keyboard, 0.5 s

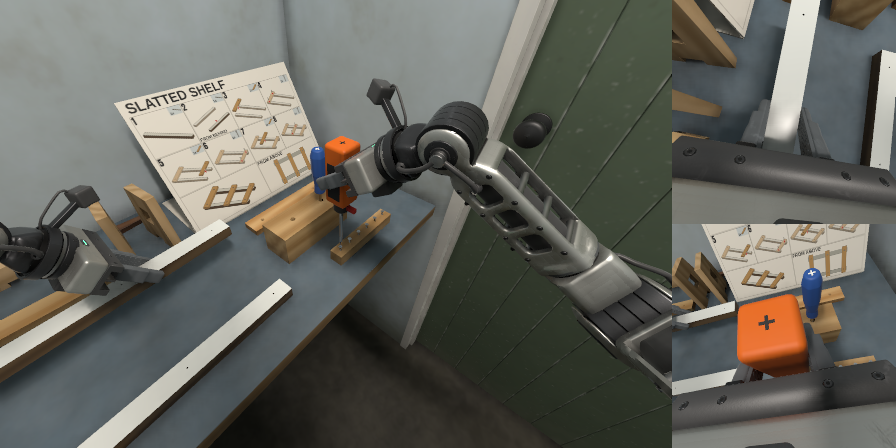R -2 259 400, -61 58 54, 66 0 75, 42. L -323 384 302, 37 81 45, 77 0 -64, 33. Base. Camera 456, 0 68 74, 100 0 0

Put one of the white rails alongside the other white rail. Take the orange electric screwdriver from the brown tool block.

R> x40 L> d1 f38 x33
